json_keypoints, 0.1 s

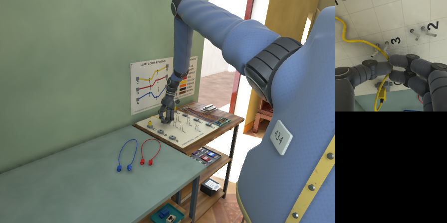R 283 -1027 41, 20 9 -98, -43 91 0, 0, tips 0 -10 160, 15 6 160, -15 7 161. Base. Camera 399 287 684, -10 -91 -40, -100 9 5
{"arm": {"points": [259.8, -1037.9, 158.3, 287.5, -1035.6, 41.2, 279.0, -1017.5, 41.2], "thumb": [0.0, -10.2, 159.6], "index": [15.2, 6.2, 160.5], "middle": [-15.2, 6.7, 161.0]}, "base": [0.0, 0.0, 0.000]}

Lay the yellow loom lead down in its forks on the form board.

{"arm": {"points": [265.0, -1037.3, 148.0, 289.9, -1037.3, 30.2, 282.2, -1018.8, 30.3], "thumb": [0.0, -3.8, 155.6], "index": [15.2, 1.4, 158.3], "middle": [-15.2, 1.2, 158.1]}, "base": [0.1, 0.0, 0.000]}
